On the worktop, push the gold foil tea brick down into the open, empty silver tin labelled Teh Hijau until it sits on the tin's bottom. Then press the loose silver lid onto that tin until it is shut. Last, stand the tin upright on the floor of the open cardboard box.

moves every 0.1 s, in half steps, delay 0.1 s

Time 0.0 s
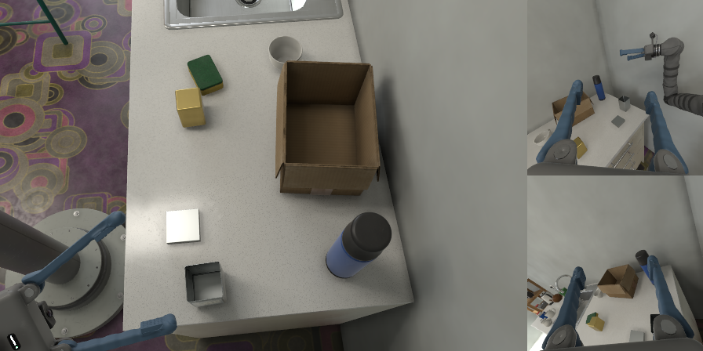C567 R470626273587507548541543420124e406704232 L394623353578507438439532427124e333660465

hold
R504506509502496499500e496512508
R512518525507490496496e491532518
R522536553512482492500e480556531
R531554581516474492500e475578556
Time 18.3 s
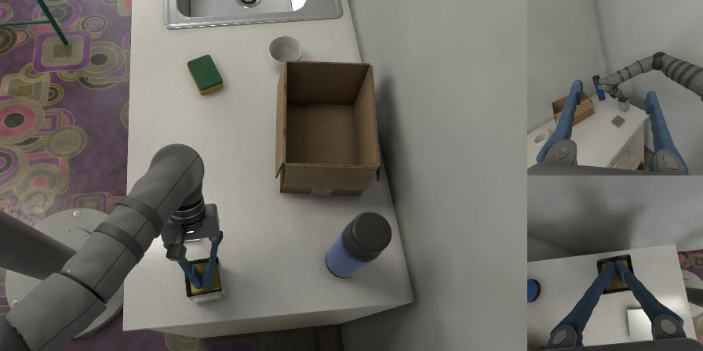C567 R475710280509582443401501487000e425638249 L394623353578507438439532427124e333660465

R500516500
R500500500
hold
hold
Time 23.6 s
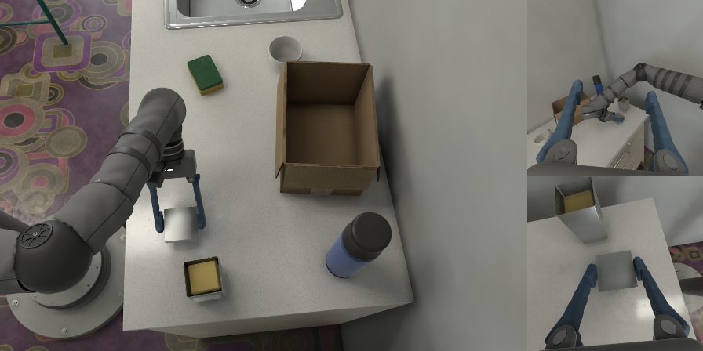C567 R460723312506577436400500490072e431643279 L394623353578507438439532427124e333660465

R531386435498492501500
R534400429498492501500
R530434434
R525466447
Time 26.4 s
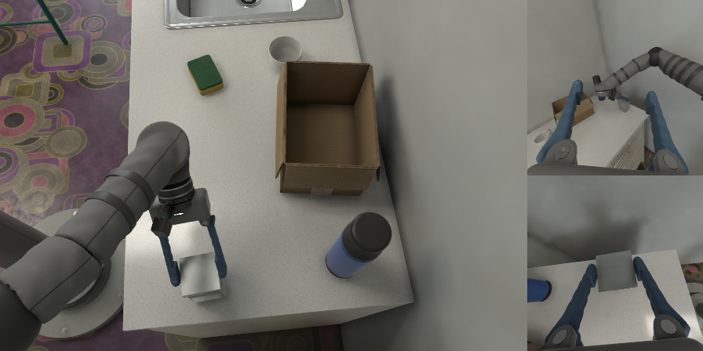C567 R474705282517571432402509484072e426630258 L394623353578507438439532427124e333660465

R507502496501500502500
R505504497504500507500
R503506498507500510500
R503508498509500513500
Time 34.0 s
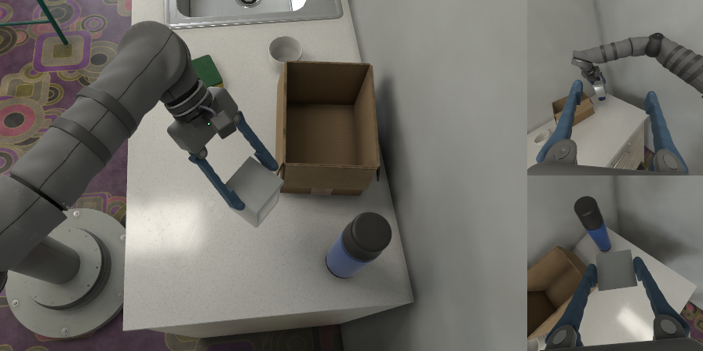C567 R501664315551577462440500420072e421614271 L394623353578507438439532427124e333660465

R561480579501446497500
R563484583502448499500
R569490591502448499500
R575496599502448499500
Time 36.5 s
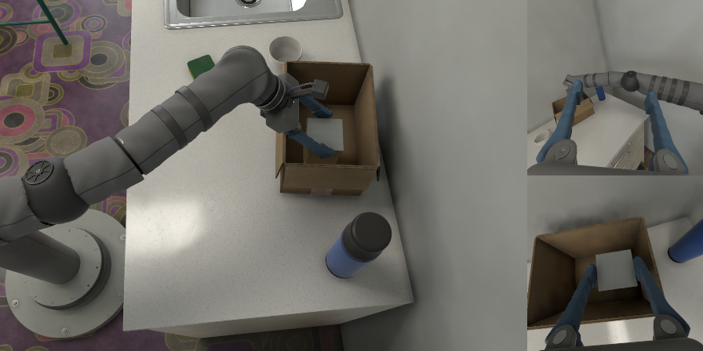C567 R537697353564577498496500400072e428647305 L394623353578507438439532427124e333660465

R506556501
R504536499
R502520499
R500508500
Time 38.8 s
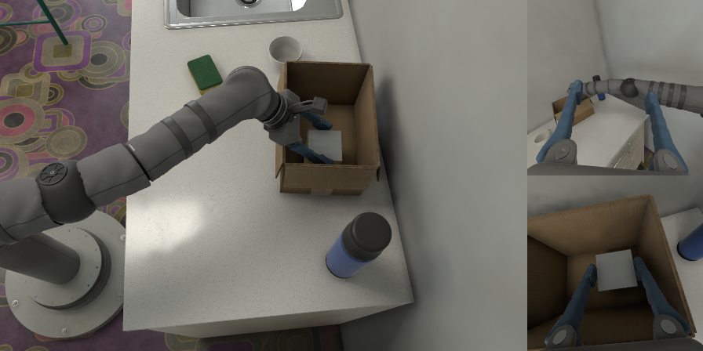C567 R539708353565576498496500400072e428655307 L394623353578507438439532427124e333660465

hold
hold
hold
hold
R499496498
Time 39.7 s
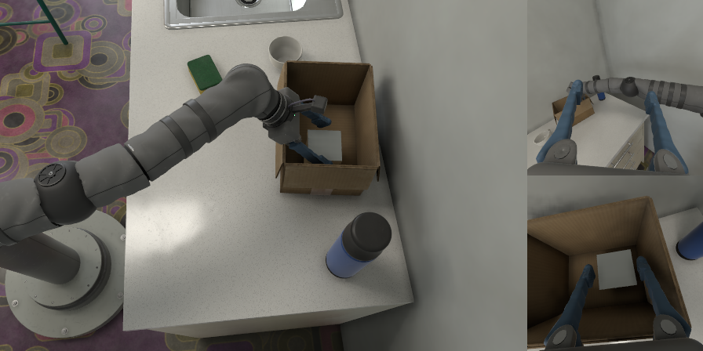C567 R538705353564577498496500400086e428654306 L394623353578507438439532427124e333660465

R484414501
R478394500
R474380501
R458378502498500501515
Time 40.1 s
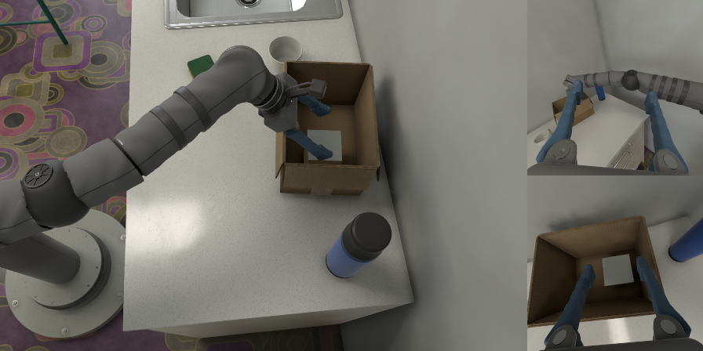C567 R536692353564576498496501400086e428646303 L394623353578507438439532427124e333660465

R435390503
R409410504498500501531
R392434501
R393456503500500500538
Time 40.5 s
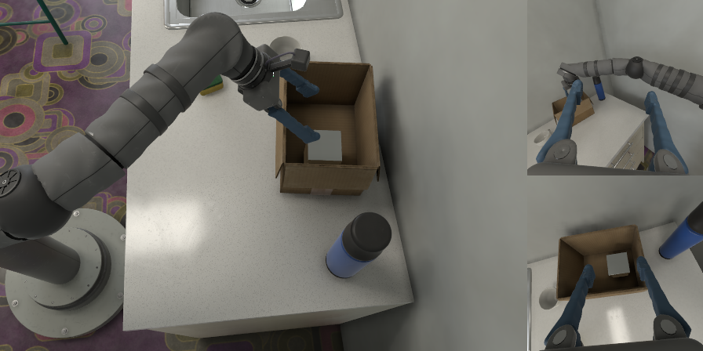C567 R525675354565576498497500400088e427633296 L394623353578507438439532427124e333660465

R407472502
R433484502
hold
hold
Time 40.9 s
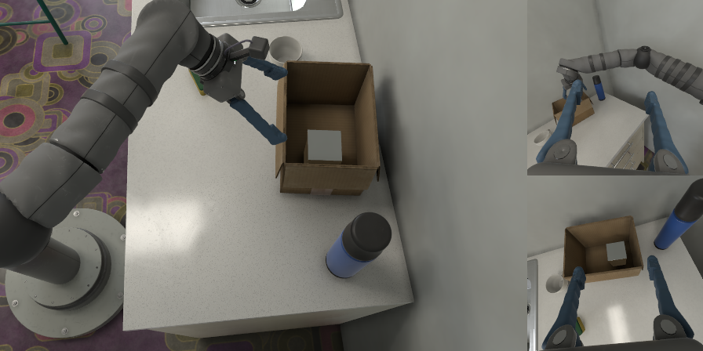C567 R511670354565576498497500400124e426624285 L394623353578507438439532427124e333660465

hold
hold
hold
hold
hold
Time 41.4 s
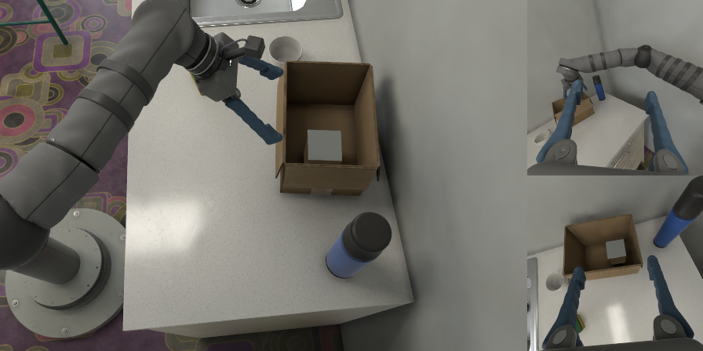C567 R510670354565576498496500400124e426624284 L394623353578507438439532427124e333660465

hold
hold
hold
hold
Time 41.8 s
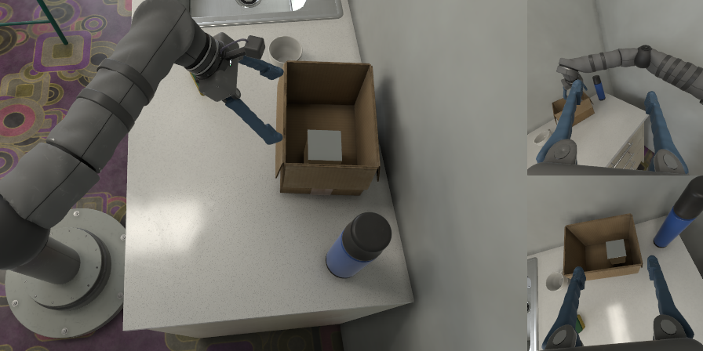C567 R510670354564576498496500400124e426624284 L394623353578507438439532427124e333660465

hold
hold
hold
hold
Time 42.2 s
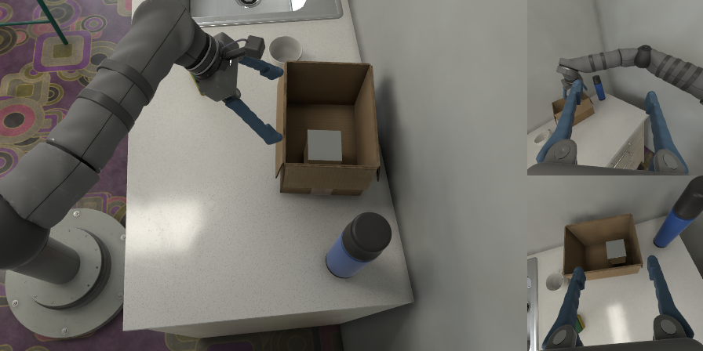C567 R510670354564576498496500400124e426624284 L394623353578507438439532427124e333660465

done
